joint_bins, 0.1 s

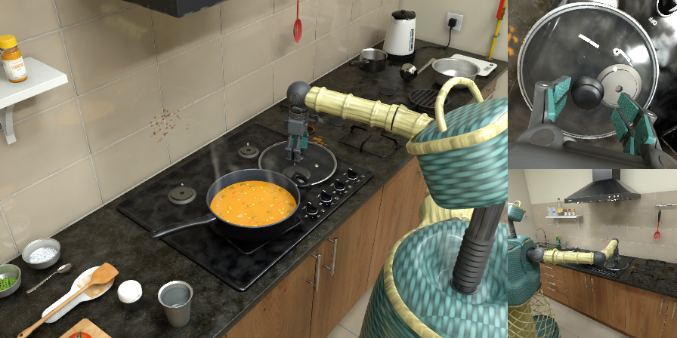R joints 144 91 38 83 -94 -91 -7, 577 -890 67, 1 -2 -100, 0 100 -2, 80. Torso joints 631. Base. Camera 162 608 1098, 29 -76 -58, -94 -35 -1

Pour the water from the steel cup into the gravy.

130 128 130 129 127 124 128 255 128 128 128 128
